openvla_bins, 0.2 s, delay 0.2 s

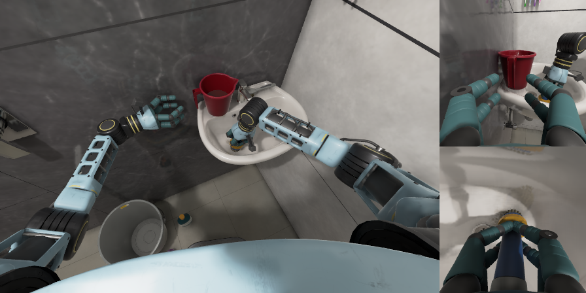R 74 -26 766, -13 35 93, -95 24 -22, 0, tips 19 -5 128, 19 5 129, -19 12 129, -19 -15 130. L -152 -138 660, 85 -43 31, 52 73 -43, 41, tips 19 29 131, 19 -29 131, -19 -29 131, -19 29 131. Base. Camera 1505, 0 -51 -86

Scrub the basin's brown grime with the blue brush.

131 116 136 128 128 128 0 128 128 128 128 128 128 128 128 128 128 128 128 128 128 128 128 128 128 94 128 128 128 128 128 128 128 128 128 128 128 128 128 128 128
